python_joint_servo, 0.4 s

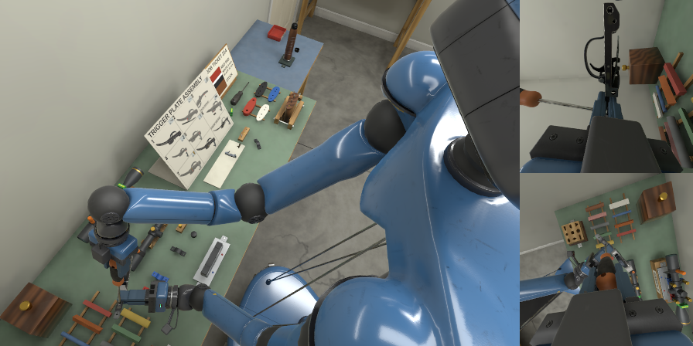R joints -37 43 73 14 -105 -42, 540 199 357, 0 30 -95, 99 -10 -3, 33. L joints -14 -1 58 -130 -57 34, 548 243 169, 89 43 15, 1 31 -95, 7. Torso joints 840. Base. Camera 219 300 1150, 12 -54 -84, -92 -38 12
right.servo_j([-0.649, 0.752, 1.273, 0.248, -1.829, -0.731])
right.gripper.move(0.033)
left.servo_j([-0.252, -0.013, 1.004, -2.274, -0.993, 0.589])
left.gripper.move(0.007)
torso.move(0.840)
base.move(0.000, 0.000, 0.000)

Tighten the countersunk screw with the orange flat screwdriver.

right.servo_j([-0.632, 0.766, 1.241, 0.290, -1.828, 0.134])
right.gripper.move(0.023)
left.servo_j([-0.296, 0.045, 0.921, -2.192, -1.111, 0.555])
left.gripper.move(0.000)
